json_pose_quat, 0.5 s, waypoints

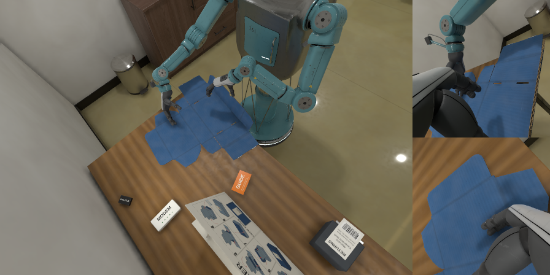R 629 -96 69, 3 98 -21, 50 -19 -85, 96, tips 15 -13 123, 21 106 124, 4 106 125. L 397 -3 107, 10 -3 -99, -65 76 -9, 96, tips 15 12 123, 21 -106 124, 4 -106 126. Base. Camera 821 547 960, -21 -43 -88, -74 66 -14
{"right": {"position": [0.629, -0.096, 0.069], "rotation": [0.606, -0.753, -0.190, -0.172], "gripper": 0.096, "thumb": [0.015, -0.013, 0.123], "index": [0.021, 0.106, 0.124], "middle": [0.004, 0.106, 0.125]}, "left": {"position": [0.397, -0.003, 0.107], "rotation": [0.042, -0.349, 0.936, -0.032], "gripper": 0.096, "thumb": [0.015, 0.012, 0.123], "index": [0.021, -0.106, 0.124], "middle": [0.004, -0.106, 0.126]}, "base": [0.000, 0.000, 0.000]}

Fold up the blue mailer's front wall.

{"right": {"rotation": [0.607, -0.752, -0.190, -0.172], "thumb": [0.015, -0.012, 0.123], "middle": [0.003, 0.107, 0.125]}, "left": {"position": [0.451, 0.011, 0.100], "rotation": [0.124, -0.125, 0.984, -0.034], "thumb": [0.015, 0.013, 0.123], "index": [0.022, -0.106, 0.124], "middle": [0.004, -0.106, 0.125]}}
